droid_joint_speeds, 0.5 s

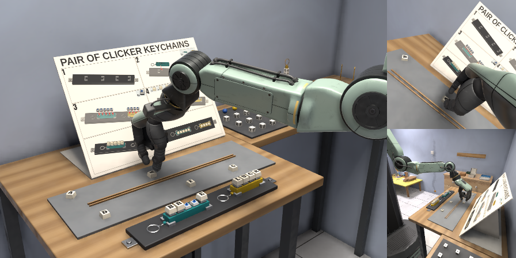R joints -27 21 76 -12 -61 19, 663 278 46, 0 0 -100, 98 17 0, 8, tips 20 37 149, 21 75 150, 8 53 90, -13 48 79. Torso joints 727. Base. Camera -148 647 486, 80 -47 -38, -51 -86 0

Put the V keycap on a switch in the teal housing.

[0.00, 0.00, -0.12, -0.01, 0.12, 0.03, 0.93, 0.000, 0.000, 0.000, 0.000, 0.000, 0.000, 0.000, 0.000, 0.000, 0.000, 0.000, 0.000, 0.000, 0.000, 0.000, 0.000]
